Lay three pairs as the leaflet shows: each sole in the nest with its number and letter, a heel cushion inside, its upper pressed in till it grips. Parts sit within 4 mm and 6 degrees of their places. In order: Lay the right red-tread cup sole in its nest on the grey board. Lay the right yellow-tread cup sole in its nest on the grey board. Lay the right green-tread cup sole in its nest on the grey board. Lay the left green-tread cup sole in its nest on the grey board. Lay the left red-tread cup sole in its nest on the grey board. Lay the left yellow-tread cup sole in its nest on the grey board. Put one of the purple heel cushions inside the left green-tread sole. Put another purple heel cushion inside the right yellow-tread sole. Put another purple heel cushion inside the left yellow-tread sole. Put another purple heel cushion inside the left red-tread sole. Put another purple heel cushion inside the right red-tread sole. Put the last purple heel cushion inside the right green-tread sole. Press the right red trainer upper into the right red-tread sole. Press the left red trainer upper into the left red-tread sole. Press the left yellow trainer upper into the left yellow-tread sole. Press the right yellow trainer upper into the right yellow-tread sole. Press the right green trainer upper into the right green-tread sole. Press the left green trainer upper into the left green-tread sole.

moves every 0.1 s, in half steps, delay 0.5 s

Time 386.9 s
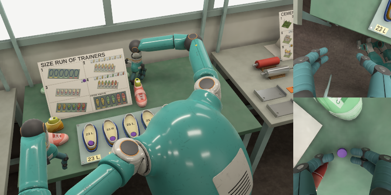C543 R485750557500600500551500586036t500473629i512526630m488526631e558681544 L411718385500600500585500552072t500545646i512456647m488456646e437674316

hold
Rt500501500i500499500m500499500
R500498500t500501500
R500492500
R500472500t500501500m500498500e502482498
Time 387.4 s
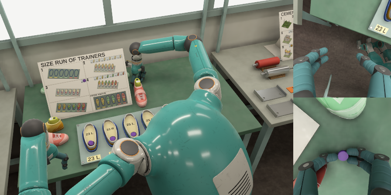C543 R485753557499600500551500586021t500481629i512519630m488519630e557683544 L412718385500600500585500552072t500545646i512456647m488456646e437674316

R502452500i500499500e505472495
R511430496
R521414493
R523402494t500501500
R521408495
R511424498
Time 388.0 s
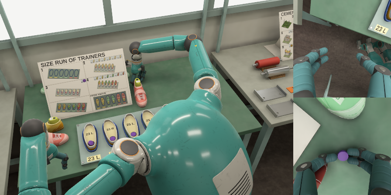C543 R485751557500600500551500586021t500481629i512519630m488519630e558681544 L411717385500600500585500552072t500545646i512456647m488456646e437673316

R502444500i500499500
R500468500
R500484500
hold
Rt500502499
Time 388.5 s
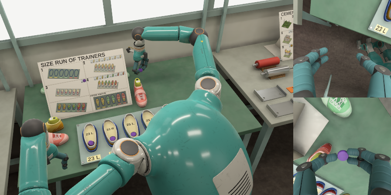C543 R490728555499600500551500586020t500481629i512519630m488518630e563672543 L412717385500600500585500552072t500545646i512456647m488456646e437674316

hold
hold
B496498496
Rt500501500 B486493485
B473487470
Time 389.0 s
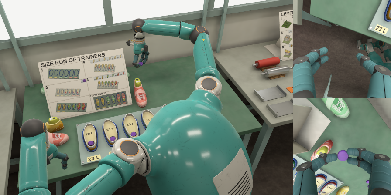C543 R490719555499600500551501586020t500481629i512518630m488518630e563670542 L411718385500600500585500552072t500545646i512456647m488456646e437674316

B460481457
B452478448
Ri500499500 B450477446
B453479449
Rm500498500 B460482457
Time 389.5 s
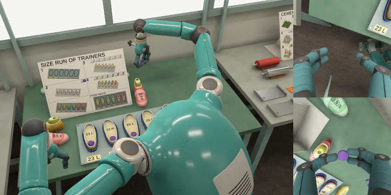C543 R494720556500600500552500585020t500482629i512518630m488518630e568670541 L413718387500600500586500551072t500545646i512456647m488456646e438674317

B472487469
Rt500502499 B487494485
hold
hold
hold
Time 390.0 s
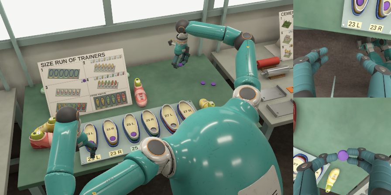C543 R549719550499600500567501574020t500482629i512518630m488518630e618670523 L437717399500600500594500534072t500545646i512456647m488456646e448674327

hold
hold
hold
hold
hold
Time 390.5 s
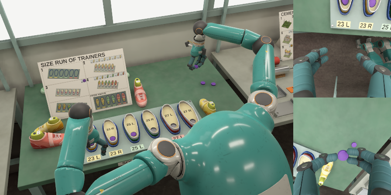C543 R564720547499600500571500570019t500482629i512518630m488518630e632670515 L444718403500600500596500528072t500545646i512456647m488456646e451674329

R499500494500498500500
R494500485500494502500
R484500463497486504500
R474500439495478503500
R462500414493468505500
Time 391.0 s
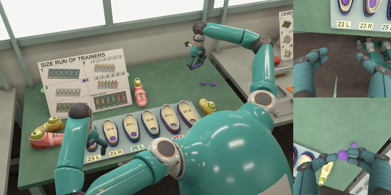C543 R564719547499600500571500570019t500482629i512518630m488518630e632670515 L444718403500600500596500529072t500545646i512456647m488456646e451674329

R452500397491460505500
R450500388489458504500
R450500388489458504500e467490505
R450500386489456504500e456494507
R450500386487456504500e446496507
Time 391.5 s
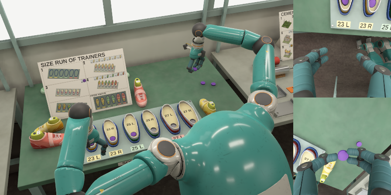C543 R561719539498600498564503577019t500482629i512518630m488518630e632670515 L445718403500600500596500529072t500545646i512456647m488456646e451674329

R450508386488458502500e438502508
R450520388488458502500
R450542388488458500500
R451564392488460500500
R459574408490464500500
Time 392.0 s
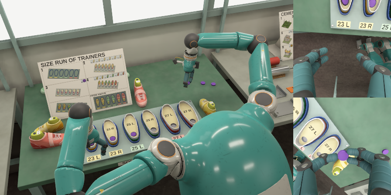C543 R548719509496599489529512595019t500482629i512518630m488518630e624669517 L445717403500600500596500529072t500545646i512456647m488456646e451674329

R467570428494472501500
R481550454496484501500
R491526478496492501500
R497510493
R498502498500500500500
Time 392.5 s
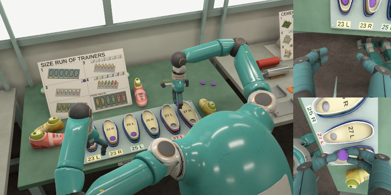C543 R534728478503597478489522597019t500482629i512518630m488518630e602674518 L445718403500600500596500529072t500545646i512456647m488456646e451674329

R500500500
hold
hold
hold
hold
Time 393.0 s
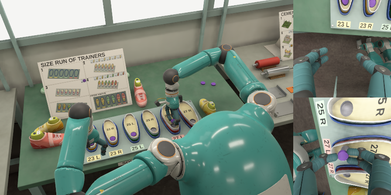C543 R529740466506597475475526593019t500482629i512518630m488518630e591681517 L445718403500600500596500528072t500545646i512456647m488456646e451674329

R502502502
R502508502
R502512502500502500500
R502516502
R500518500
R500518500
R500514500e500500500
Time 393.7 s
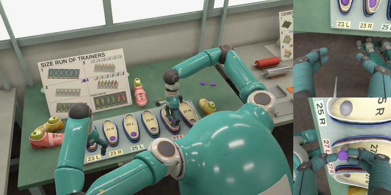C543 R529740467506597475475526593019t500482629i512518630m488518630e591681517 L445718403500600500596500529072t500545646i512456647m488456646e451674329

R500508500
R500504500t500501500
R500502500m500499500
R500496500t500499500i500501500m500501500
R500490500t500498500i500503500m500502500
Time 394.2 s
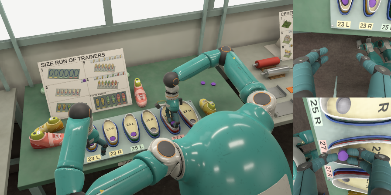C543 R530745467506597475476526594019t500482629i512518630m488518630e591683518 L445718403500600500596500529072t500545646i512456647m488456646e451674329

R500480500t500496500i500504500m500504500
R505456507t500497500m500503500
R513434518502500500500t500496500i500503500m500503500
R532428542504500501500t500495500i500504500m500505500
R548434563506500501500t500495500i500504500
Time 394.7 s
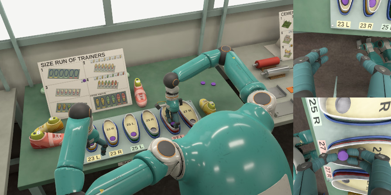C543 R530745467506597475476526594020t500481629i512519630m488518631e591683518 L445718403500600500596500528072t500545646i512456647m488456646e451674329

R563456582506500501500
R574480593508500501500e601484501
R577494598508500501500
R577498598510498502500
R577502600510498502500
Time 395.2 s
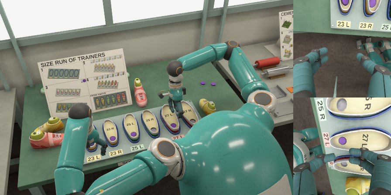C543 R535730473506597477476524594031t500475629i512524630m488524631e597676518 L444718402500600500596500528072t500545646i512456647m488456646e451674329

R577502600510500500500
R577500600510500500500
R577500598510500502500
R577504598510500502500e561496474
R577510598510500502500
